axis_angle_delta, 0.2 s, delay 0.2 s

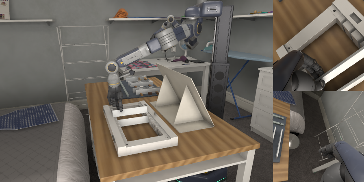R 398 -380 328, 0 0 -100, 100 0 0, 96, tips 15 -12 123, 21 106 124, 4 106 125, -13 107 122, -28 104 102. L 403 583 63, -35 47 -81, -40 70 58, 2, tips 15 -39 124, 23 -56 125, 7 -55 125, -10 -43 56, -22 -42 51. Base. Camera 32 1495 490, 28 -91 -31, -96 -29 -2

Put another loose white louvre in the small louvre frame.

right position: 0.0 0.0 0.0
left position: -0.4 0.5 -1.0; rotation: 0.42 -0.78 0.46 1.0; gripper: 0.0; thumb: 0.1 -1.0 -0.4; index: -0.1 0.5 -0.2; middle: -0.1 0.6 -0.3; ring: 0.0 0.1 0.0; little: 0.1 0.1 0.0
base: 0.0 0.0 0.0
